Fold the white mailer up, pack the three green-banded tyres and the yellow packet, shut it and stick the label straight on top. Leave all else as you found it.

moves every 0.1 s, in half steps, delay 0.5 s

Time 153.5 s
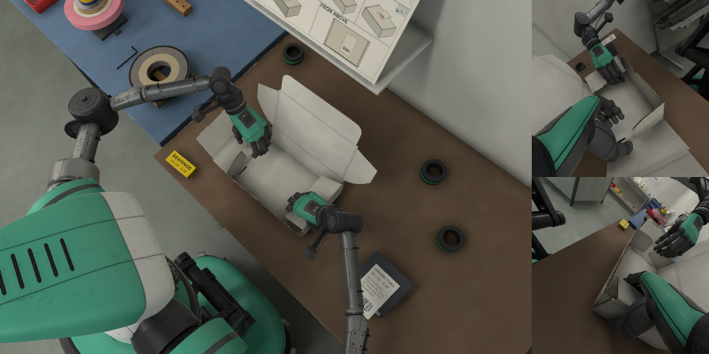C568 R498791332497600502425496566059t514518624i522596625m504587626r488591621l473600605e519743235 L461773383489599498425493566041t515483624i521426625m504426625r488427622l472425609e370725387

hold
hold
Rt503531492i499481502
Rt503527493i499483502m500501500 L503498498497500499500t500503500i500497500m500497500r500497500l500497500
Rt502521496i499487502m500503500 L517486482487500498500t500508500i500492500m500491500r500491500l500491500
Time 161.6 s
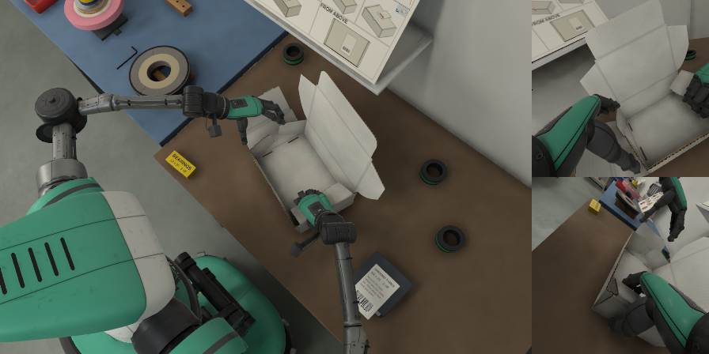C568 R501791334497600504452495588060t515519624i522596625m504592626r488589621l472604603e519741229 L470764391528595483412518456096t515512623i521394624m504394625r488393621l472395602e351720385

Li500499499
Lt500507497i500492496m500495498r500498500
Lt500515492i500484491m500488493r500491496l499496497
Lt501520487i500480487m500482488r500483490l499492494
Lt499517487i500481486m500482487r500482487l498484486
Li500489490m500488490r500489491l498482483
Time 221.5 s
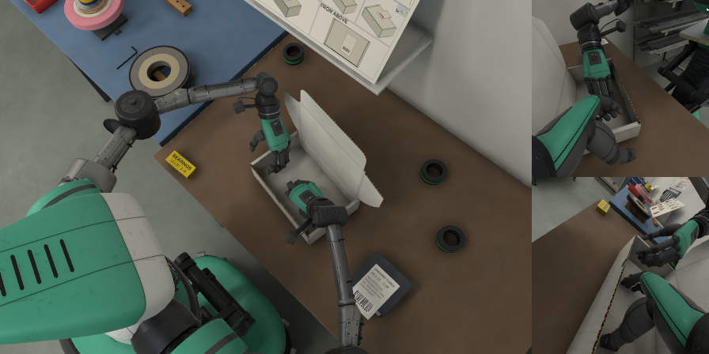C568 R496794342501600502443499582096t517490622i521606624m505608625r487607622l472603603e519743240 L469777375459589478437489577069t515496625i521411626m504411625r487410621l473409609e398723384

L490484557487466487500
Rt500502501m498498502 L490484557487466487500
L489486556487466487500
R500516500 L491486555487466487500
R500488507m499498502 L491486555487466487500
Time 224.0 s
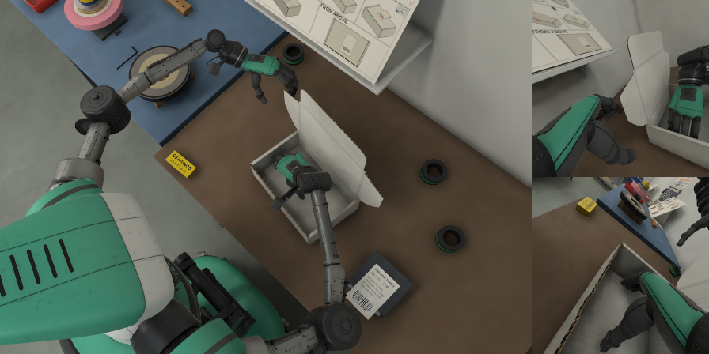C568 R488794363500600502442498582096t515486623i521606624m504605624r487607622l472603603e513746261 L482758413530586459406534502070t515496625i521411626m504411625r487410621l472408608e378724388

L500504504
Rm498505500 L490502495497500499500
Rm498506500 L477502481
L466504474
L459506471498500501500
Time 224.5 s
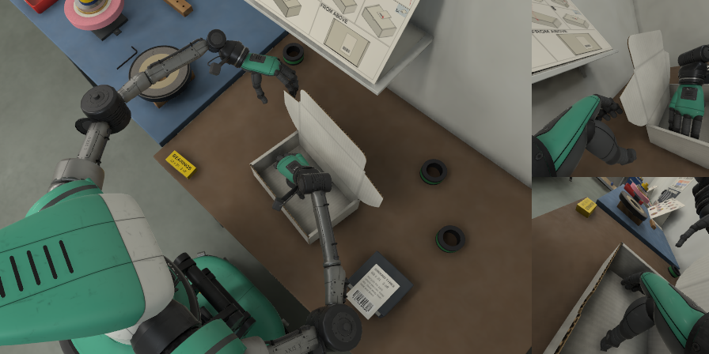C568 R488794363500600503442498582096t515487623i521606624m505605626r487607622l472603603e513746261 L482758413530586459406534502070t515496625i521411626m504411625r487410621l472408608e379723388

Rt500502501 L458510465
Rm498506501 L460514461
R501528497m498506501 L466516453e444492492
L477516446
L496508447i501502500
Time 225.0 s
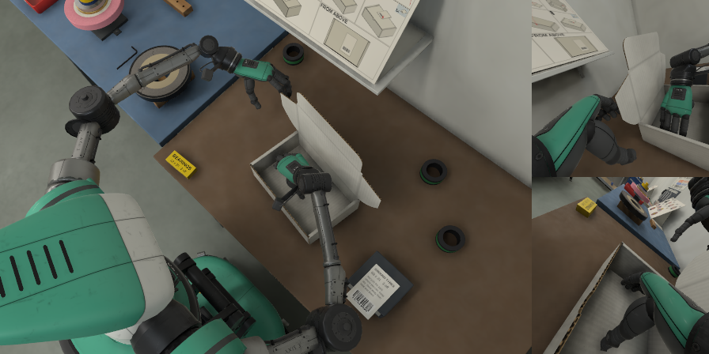C568 R488794363500600503442498582096t515487623i521606624m504605625r487607622l472603603e513746261 L476758408531586459406534502070t515496625i521410626m504411625r487410621l472408608e371724388

L515500448i501503500
L532490460
Rm497506500 L544484473i502502500
L549484484500500500500
L549486491
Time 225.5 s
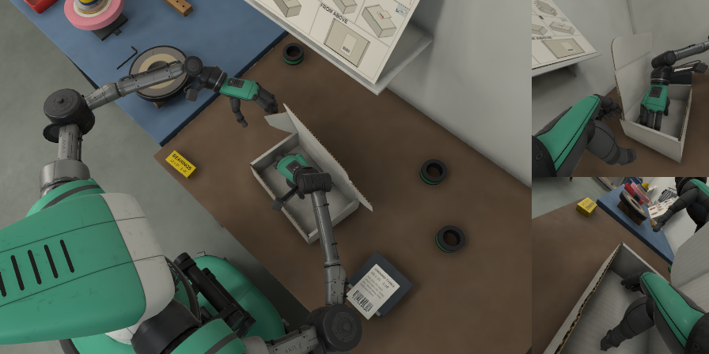C568 R488794363500600503442498582096t515488623i521606624m504606626r487607622l472603603e513746261 L468761395531586459406534501071t515496625i520409625m504411625r487410621l472408608e356723386

L536490497i501498500
Rm498505500 L517498501i501497500
L489504513i500498500
L464508529i499498500m501497500e471498494
Rt500501500 L456508543e471496494
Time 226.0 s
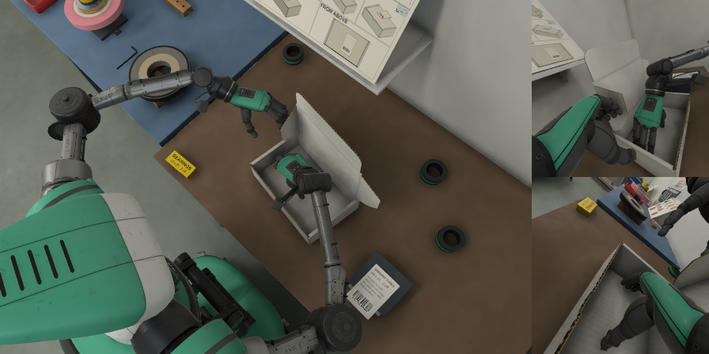C568 R488794363500600503442498582096t515488623i521606624m504607625r487607622l472603603e513746261 L477757386530586459406534501068t515496625i521414625m504411625r487410621l472408608e360722387

L463506551e482496497
L468506548501504502500
L466504537505506504500
R500514500 L458500512511512507500
R497498502 L448496487517518508500
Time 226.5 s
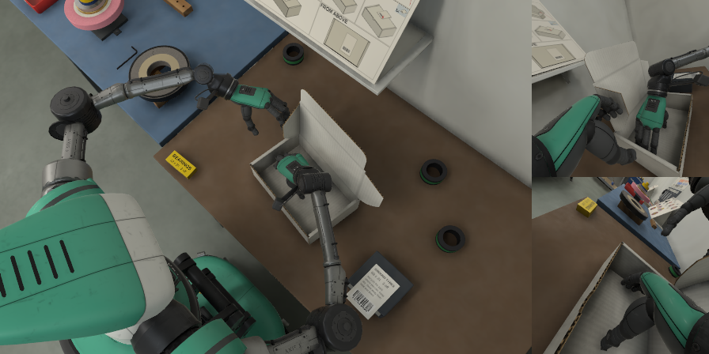C568 R488794363500600502442498582096t515488623i521606624m504607625r487607622l472603603e513746261 L475757389531586459406534501070t515496625i521412625m504411625r487410621l472408608e360722387

R496484505 L441494473521522511500
R496470505t500499500m500501500e506478513 L440494466521522511500
R498472501m501496500 L458494474514516508500
Rm502495500
L499500498
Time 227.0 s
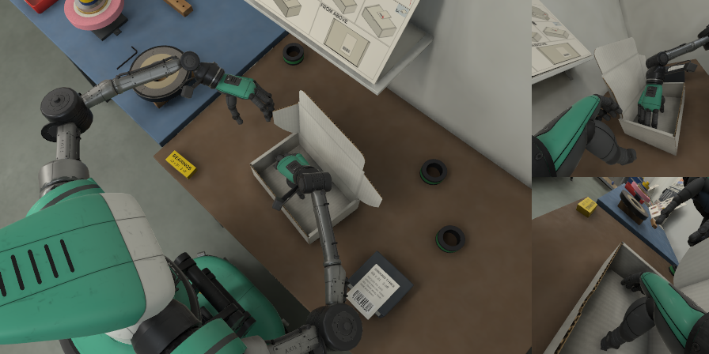C568 R488794363500600501442499582096t515489623i521606624m503609625r487607622l472603603e513746261 L464757396525589462405531509070t515496625i521410625m504410625r487410621l472408608e355721386

R500502500
hold
hold
hold
R499500498 L498498497
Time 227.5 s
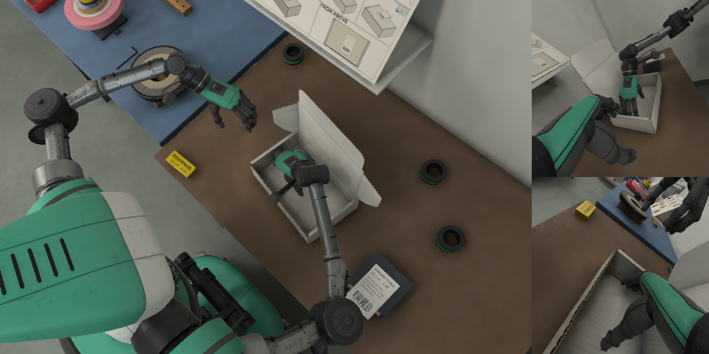C568 R487789363502600498443502582096t515488623i521606624m504607625r487607622l472603603e514743264 L453756390515594471406523525070t515496625i521410625m504410625r487410621l472408608e347718383

hold
hold
hold
R510468470t500505502i500490502m500494500r500494500l500495503 L504506484508512502500t500506500i500494500m500494500r500494500l500495498
R520434441t500511502i500484502m500489500r500489500l500491505 L510512466515522505500t500511500i500489500m500489500r500488500l500491496
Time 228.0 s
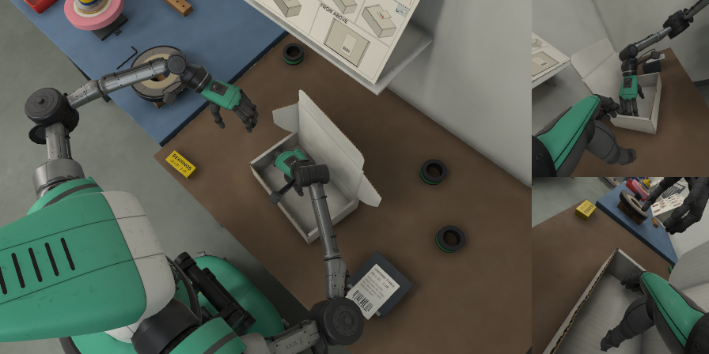C568 R487789363502600498443503582096t515488623i521606624m504606625r487607622l472603603e514742264 L454756390515594470406523525070t515496625i521410625m504410625r487410621l472408608e347718383

R526420428t500512501i500486501m500488500r500489499l500490505 L513512457518526506500t500515499i500488500m500485500r500485500l500491496
R526422428t500511500i500496500m500489500r500490499l500496502 L515512458519526505500m500489500l500492496
R528426431499502503500i500498500m500495500r500496500l500497501 L520514455519528505500i500495499r500495500e537496510
R531434432501508506500m500496500r500496500 L528514450519528505500e545494512
R539452434505516511500t500495499i501500500m500499500 L538514444518528503500r500499500
R547470434508522516500t500504501i500494500m500496500e504484406 L549514438515526502500
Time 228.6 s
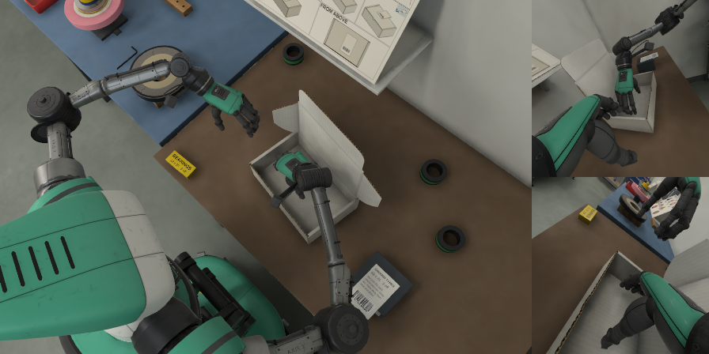C568 R489782357502600498443502582092t515492624i521596626m504601625r487601622l472598606e517740258 L454758387511596474408519534082t515502625i521404626m504405625r487404622l472404606e349718384

R551478434510526520500t500502500i500499500m500499500 L558512437515524502500
R551480434510528520500t500506500i500499500m500499500 L561514439513522502500
R550484437511530519500t501515499i500495500m500496499 L568514442507516500500
R554484442511530519500t501522498i500489499m500494499 L574512445504512500500e586500495
R558486446510528520500t500495499i500502499m500502500l500499500 L578512448504510500500
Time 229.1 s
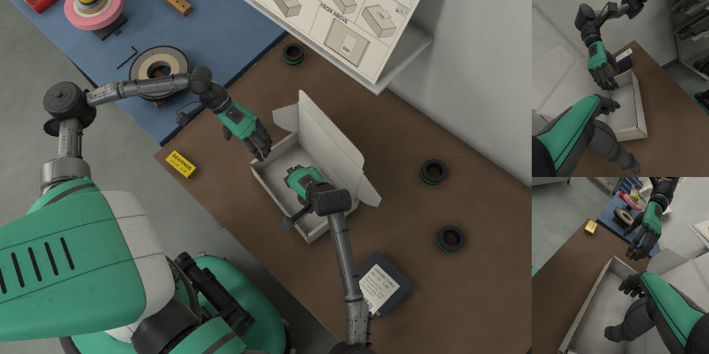C568 R498765339498600501448498585073t515502625i521590626m504590625r487591621l472592608e523734239 L461762375502599490419507559096t515512623i521395624m504394625r487393622l472396602e360718387

R561488451511528519500i500507500 L579512449503508501500
R566490458511530519500l500501500 L578512448500506500500
R567492464511530519500l500501500 L573518451502506499500
R568494466510530517500 L557536463502506499500e565510472
R569494467510530517500 L537558475
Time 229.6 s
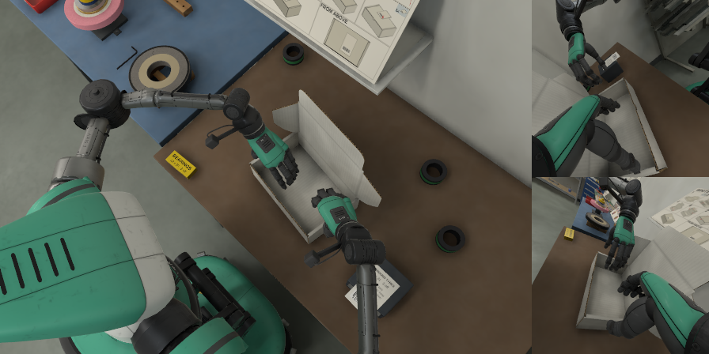C568 R511759323482597514474482595051t516517625i521582626m504585625r487590621l472592608e519728212 L479765359499600499431500573096t515512623i521395624m504394625r487393622l472396602e382719388

R569498479509526515500 L517574490
R570502495508522514500 L503584498
R573510524505514509500 L499576503
R567518548502506503500e531548563 L500564500
R532516567 L501552502
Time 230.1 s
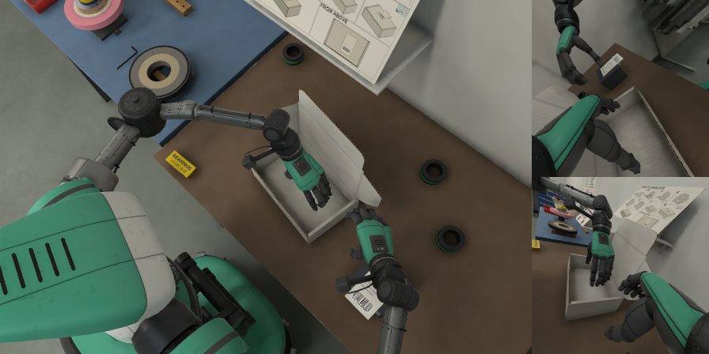C568 R529756312472591530505470595070t515504624i521589626m504589625r487590621l472592608e513720197 L499771347498600501437498577096t515512623i521395624m504394625r487393622l472396602e405721381

R495508573 L500540500
R482502548 L496526500e502504496
Le503500498
hold
Lm499500502
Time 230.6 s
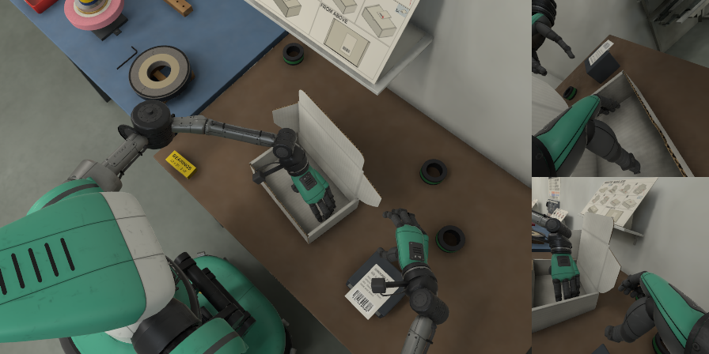C568 R547758315468586541524466591070t515504624i521589626m504589625r487590621l472591608e516725202 L501791346498600501437498577096t515512623i521395624m504394625r487393622l472396602e408730378

hold
hold
R504502502 Lm499499502
R507502503
Lt500499500m499499502
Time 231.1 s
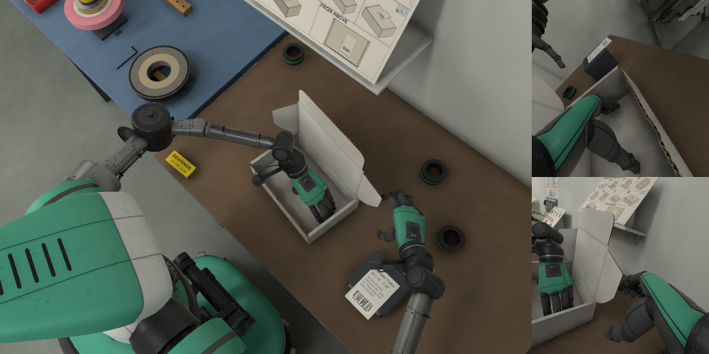C568 R546759325469586541524466591070t515504624i521589626m504589625r487590621l472592608e518729210 L501794346501600499436501577096t515512623i521395624m504394624r487393622l472396602e407732378

hold
Lm499499503
hold
Lm499498502
hold
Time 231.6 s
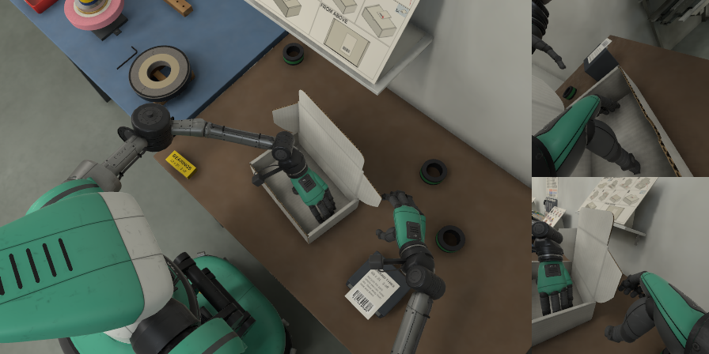C568 R546759325469586541524466591070t515504624i521589626m504589625r487590621l472592608e519729210 L501794345502600499436502577096t515513623i521395624m504394624r487393622l472396602e407732378

hold
hold
hold
hold
hold
Lm498498500
Lm498497500
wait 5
R487502494
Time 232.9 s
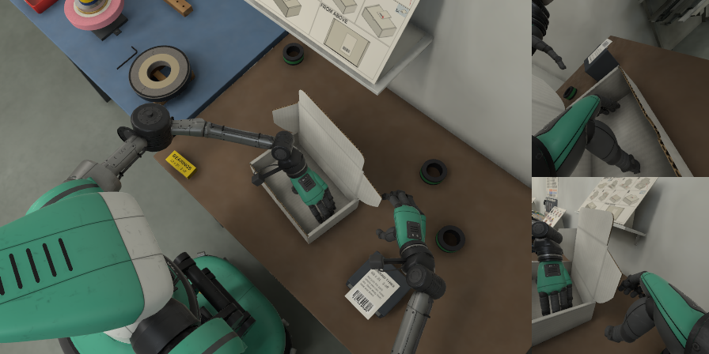C568 R546759325469586541524466591070t515504624i521589626m504589625r487590621l472592608e519729210 L501794346502600499437502577096t515512623i521395624m504394625r487393622l472396602e406732378

R470502485
R461504474
R458506469 Lt500500499
R454512470
R449514477
R443516488i501498500 Lt500500501
R441514499
R448506518i502497500 Lt500500501
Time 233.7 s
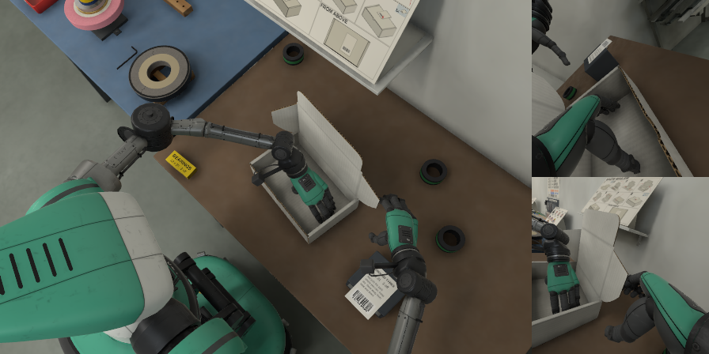C568 R541759322469586541524465591070t515504624i521589626m504589625r487590621l472592608e517727205 L501794346502600499437502577096t515512623i521395624m504394625r487393622l472396602e407732378

R459496537i502496500
R475488548
R489484551
R501482551i502500500
R506484545i502502500
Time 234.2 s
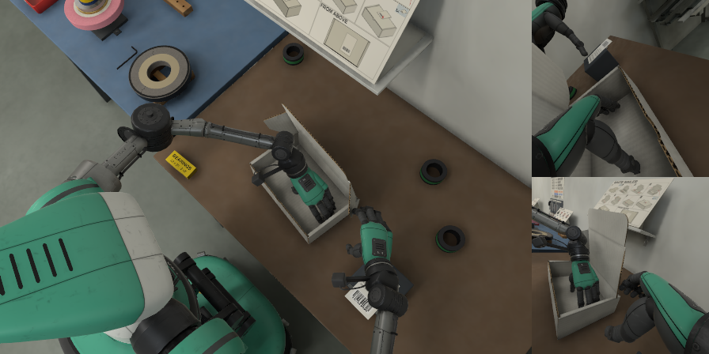C568 R526762317469586541525465591071t515504624i520591625m504589625r487590621l472592608e513720196 L501794346502600499437502577096t515512623i521395624m504394625r487393622l472396602e407732378

R506490529 Lm498496502
Ri500503500
Ri499501500 Lm498496501
Ri498501500m501503500
R504502500t500504500i499496500m501498500r500497500l500495501
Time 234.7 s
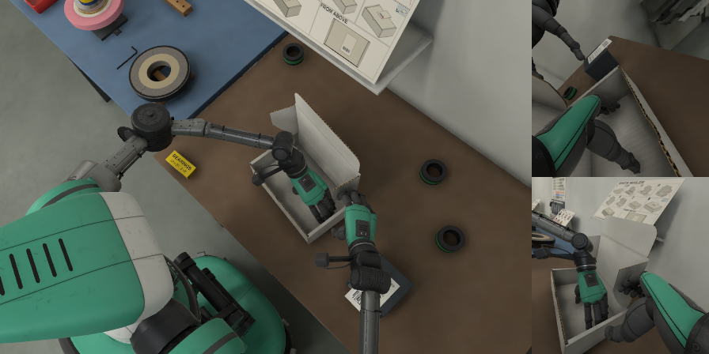C568 R520759328469586541524466591069t515504624i521586625m504589625r487590621l472592608e516726204 L501793345502600499437502577096t515512623i521395624m504394625r487393622l472396602e407732378

R507504477t500510500i499490500m501492500r500491500l500489501
R511508453t500513500i500487500m500488500r500487500l500486501
R526508447t500512500i500488500m500488500r500488500l500489500
R536506452t500503500i500498500m500499500l500496500
R532504457497496499500t501514498i500493499m500498499r500495500l500498500 Lt500501500
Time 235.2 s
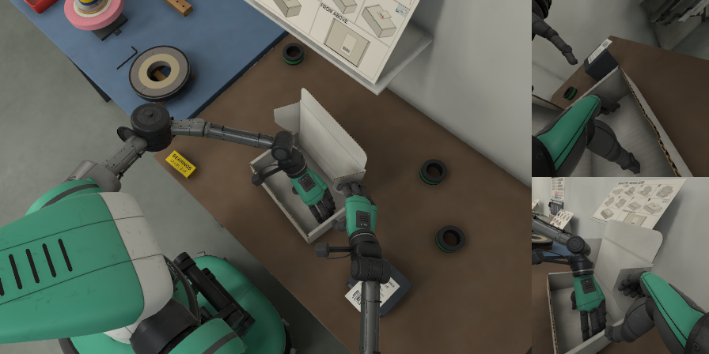C568 R520757331469586541524466591069t515504624i522589625m503587625r487590621l472592608e517728207 L501793346502600499437502577096t515512623i521395624m504394626r487393622l472396602e406732378

R517502459492492495500t502526494i500487497m500494498 Lm499496500
R491498459489486490500t503533490i500482496m500489498
R467494457486480485500t499492502i500503501m500499501
R454494455483478484500i500510503
R462496460482482485500 L499514498
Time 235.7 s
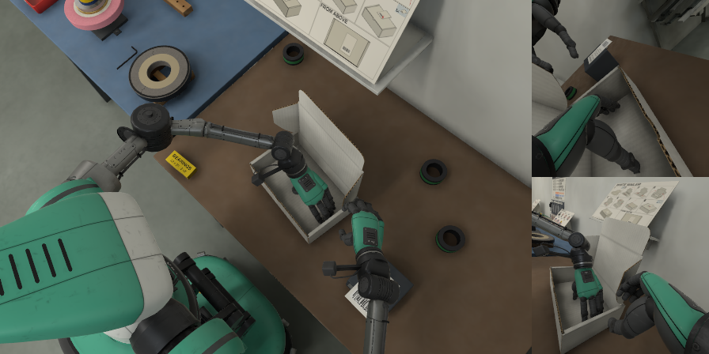C568 R524758321469586541524465591042t515518624i521574625m504575625r487576621l472576609e514723199 L501793346502600499437502577096t515512623i521395624m504393626r487393622l472396602e406732378

R505502485485502490500 L497480499m499497501
R552508513488522496500 L496440498m499497501
R572510526489534497500 L499406498m500502500
R573510528489536497500 L497400499m501503500e502448511
R570508527489536497500e525532541 L493406504e499450510
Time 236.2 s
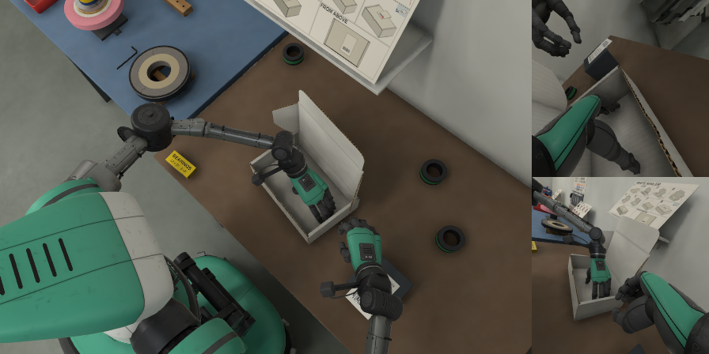C568 R520757309474592528508473596025t516529623i521569625m504571625r487573621l472575610e510714192 L501794346502600499436502577096t515513623i521395624m504393625r487393622l472396602e407732378

R573510528488536496500 L486416511499498503500
R574510530488536496500 L466442525498494501500m500501500
R574512530488536496500 L443468537497490502500
R572510529488536496500 L426484547495486503500
R572510529490536495500 L419488552495486503500e410492525
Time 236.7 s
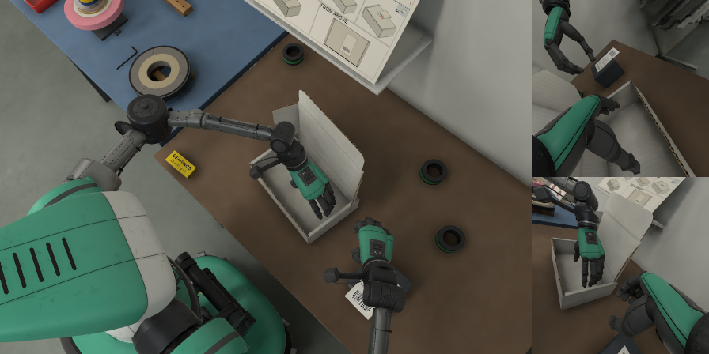C568 R531760310483596520524484596036t515521624i521572626m504572625r487573621l472575610e513719196 L501777345499600501437499577096t515513623i521395624m503392626r487393622l472396602e406724380

R573512528490536495500 L417492553495486503500e406492519
R573512528488536496500 L418494554495486503500e407496512
R573514528488534496500 L425496562494484501500e410500506
R575512527490534495500 L432496569491482501500
R574520521491530496500 L437502573491482501500
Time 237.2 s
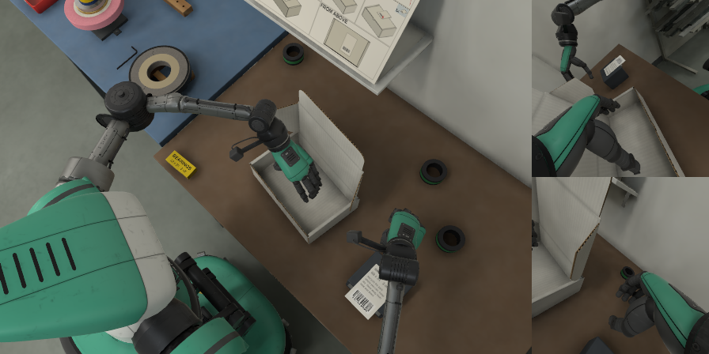C568 R551762318491599513553493584036t515521624i521572626m504572625r487573621l472575610e519727210 L489763353498600499431499573096t515513623i521395624m504393626r487393622l472396602e394718386

R577526514491524496500 L440502579491482501500
R578540502493518497500 L441500580491482501500
R581552491498510497500 L443500579492480498500
R583560482 L442502578492480498500e448492487
R576558479501502497500 L447500574493482500500
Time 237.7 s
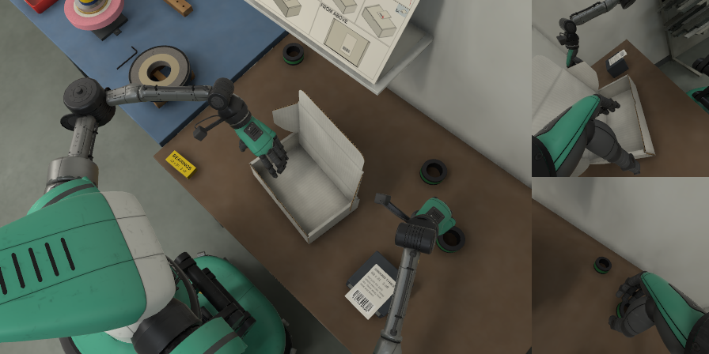C568 R571766325497600505577499564036t515521624i521572626m504572625r487573621l472575610e523731229 L468761368498600493421503561096t515513623i521395624m504393626r487393622l472396602e369717388

R547538485 L467500546496490500500
R517514494 L488500514
R502504499499500498500 L498500501
hold
R500500500
